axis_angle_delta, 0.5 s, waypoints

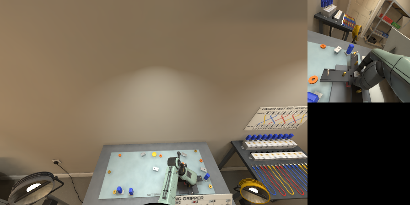R 469 -234 102, 13 -4 -99, -35 -94 0, 9, tips 20 36 148, 22 76 150, 8 52 85, -13 48 75. Base. Camera 117 6 1068, 80 5 -60, 7 -100 0

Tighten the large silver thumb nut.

position: 0.1 0.0 0.1; rotation: -0.11 0.00 -0.99 4.5; gripper: 0.0; thumb: 0.3 2.9 -1.1; index: 0.4 -2.7 -1.1; middle: 0.0 0.0 -0.7; ring: 0.0 0.1 -0.4
base: 0.0 0.0 0.0
